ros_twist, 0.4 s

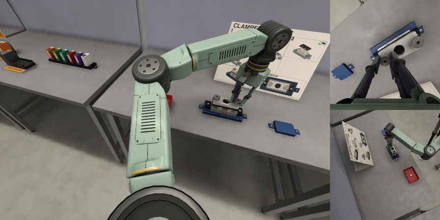R 637 -358 91, 0 0 -100, 84 55 0, 26. Camera 235 -9 497, 68 -7 -73, -11 -99 0

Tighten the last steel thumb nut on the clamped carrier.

twist: {linear: {x: 0.000, y: 0.000, z: 0.000}, angular: {x: 0.00, y: 0.00, z: -0.22}}
gripper: {position: 0.041}
